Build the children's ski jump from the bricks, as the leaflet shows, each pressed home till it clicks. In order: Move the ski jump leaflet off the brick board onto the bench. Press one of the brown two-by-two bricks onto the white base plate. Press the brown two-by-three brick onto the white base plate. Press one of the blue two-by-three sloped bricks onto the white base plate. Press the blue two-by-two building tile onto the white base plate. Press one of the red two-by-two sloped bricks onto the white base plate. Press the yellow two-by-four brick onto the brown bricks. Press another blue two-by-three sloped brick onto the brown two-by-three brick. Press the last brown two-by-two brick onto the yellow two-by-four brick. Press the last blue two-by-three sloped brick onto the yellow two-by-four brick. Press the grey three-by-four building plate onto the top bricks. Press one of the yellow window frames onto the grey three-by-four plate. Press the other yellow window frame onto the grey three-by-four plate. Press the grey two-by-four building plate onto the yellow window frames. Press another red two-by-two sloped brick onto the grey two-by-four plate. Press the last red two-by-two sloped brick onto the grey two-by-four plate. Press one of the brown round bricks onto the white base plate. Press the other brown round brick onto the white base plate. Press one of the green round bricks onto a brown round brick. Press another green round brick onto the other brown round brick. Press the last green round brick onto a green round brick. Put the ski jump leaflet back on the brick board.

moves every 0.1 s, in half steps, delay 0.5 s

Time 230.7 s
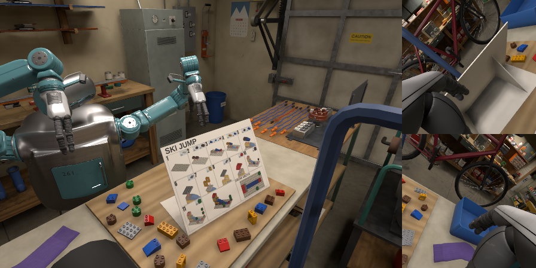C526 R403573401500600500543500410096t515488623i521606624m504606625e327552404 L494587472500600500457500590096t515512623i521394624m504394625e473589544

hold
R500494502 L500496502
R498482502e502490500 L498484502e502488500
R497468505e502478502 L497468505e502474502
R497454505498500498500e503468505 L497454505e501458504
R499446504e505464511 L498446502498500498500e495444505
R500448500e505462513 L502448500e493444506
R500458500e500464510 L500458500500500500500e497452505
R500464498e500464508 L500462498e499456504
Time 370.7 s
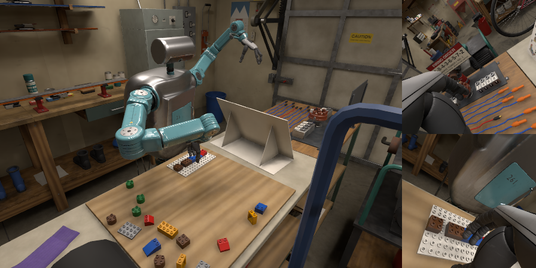C526 R491632466500600500468500595044t515517624i524576625m506576625e435588426 L576556628500600500411501546096t515512623i521394624m504394625e513555674

R473496394497536500500
R473496394500536500500
R475498396500536500500
R475498396499536501500
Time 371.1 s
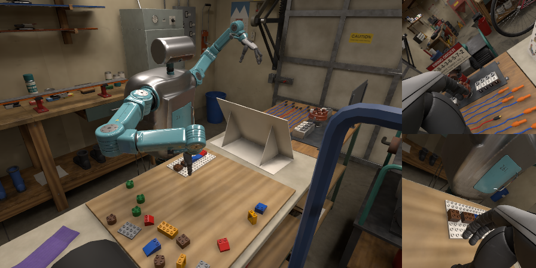C526 R485631443500600501494499600044t515517624i524576625m506576625e421586426 L576556628500600500411501546096t515512623i521394624m504394625e513555674

R475498396499534501500e509492498
R476502397497534500500
R477506399497534500500
R480514413499530501500
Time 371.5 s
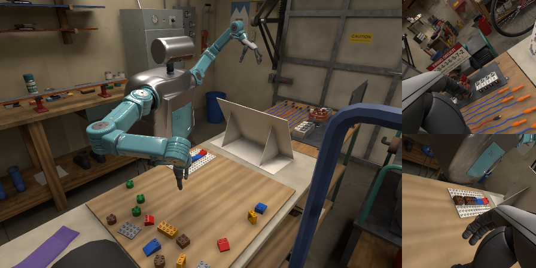C526 R479630421500600501521499598044t515517624i524576625m506576625e416585427 L576556628500600500411500546096t515512623i521394624m504394625e513555674

R486520431499524501500
R492526459499514501500
R498530483
R502522496
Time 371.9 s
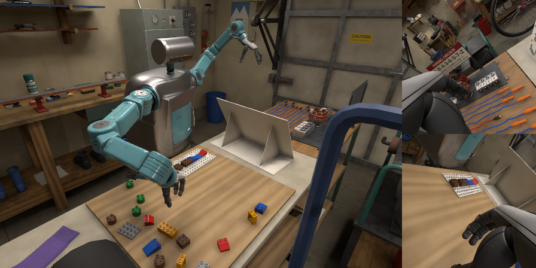C526 R474631399500600501545499589044t515517624i524576625m506576625e419584426 L576556628500600500411500546096t515512623i521394624m504394625e513555674

R503508500497500500500
hold
R500500500
hold
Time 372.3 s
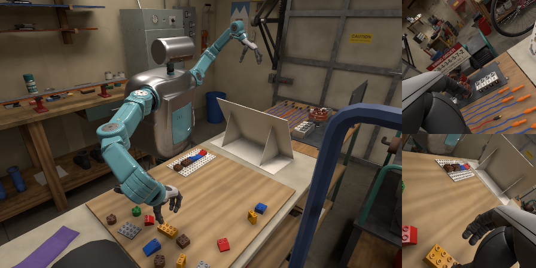C526 R471636389500600501555499583044t515517624i524576625m506576625e426586426 L576556628500600500411500546096t515512623i521394624m504394625e513555674

R499510501
R497526506
R495540507500502500500
R497546506
